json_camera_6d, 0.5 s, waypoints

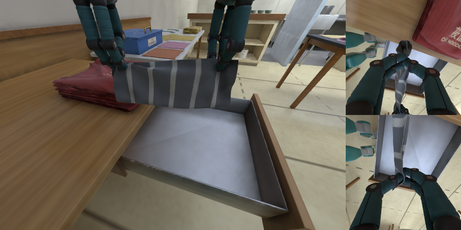R 95 -107 238, 1 75 67, -3 -67 75, 0, tips 0 -8 144, 12 4 146, -12 4 146. L -113 -109 238, 0 75 66, 0 -66 75, 0, tips 0 7 144, 12 -2 144, -12 -5 146. Base. Head 0 42. Camera 1051, 0 -74 -67
{"right": {"position": [0.095, -0.107, 0.238], "rotation": [-0.999, 0.026, -0.020, -0.032, -0.666, 0.745], "gripper": 0.000, "thumb": [0.000, -0.008, 0.144], "index": [0.012, 0.004, 0.146], "middle": [-0.012, 0.004, 0.146]}, "left": {"position": [-0.113, -0.109, 0.238], "rotation": [-1.000, -0.007, 0.000, 0.005, -0.664, 0.747], "gripper": 0.000, "thumb": [0.000, 0.007, 0.144], "index": [0.012, -0.002, 0.144], "middle": [-0.012, -0.005, 0.146]}, "base": [0.000, 0.000, 0.000], "head": [-0.002, 0.734]}

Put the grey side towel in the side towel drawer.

{"right": {"position": [0.095, -0.108, 0.238], "rotation": [-0.999, 0.028, -0.018, -0.032, -0.665, 0.746], "gripper": 0.000, "thumb": [0.000, 0.015, 0.131], "index": [0.012, -0.016, 0.135], "middle": [-0.012, -0.016, 0.135]}, "left": {"position": [-0.113, -0.109, 0.238], "rotation": [-1.000, 0.000, 0.006, 0.005, -0.664, 0.747], "gripper": 0.000, "thumb": [0.000, -0.017, 0.130], "index": [0.012, 0.013, 0.136], "middle": [-0.012, 0.015, 0.135]}, "base": [0.005, -0.001, -0.201], "head": [-0.003, 0.735]}
